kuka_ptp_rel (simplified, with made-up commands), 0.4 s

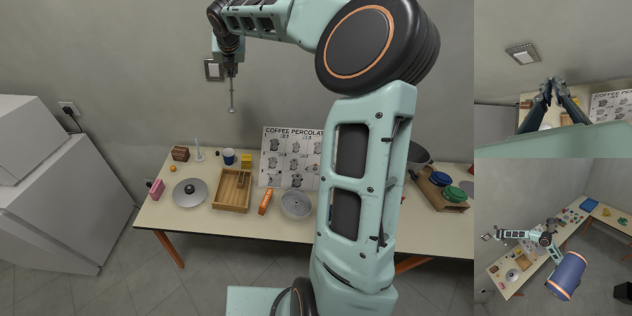R joints 6 30 42 73 -49 48 -135, 726 191 503, 70 2 -72, 3 -100 0, 9. Torso joints 412. Base. Camera 1 138 771, 71 3 -71, 4 -100 0

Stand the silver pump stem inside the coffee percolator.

PTP_REL {A1 -0.07, A2 0.02, A3 -0.02, A4 -0.03, A5 -0.04, A6 0.03, A7 0.04}
GRIP(0.0)
SET_base({forward -1.9, left -60.7, turn_left -0.36})
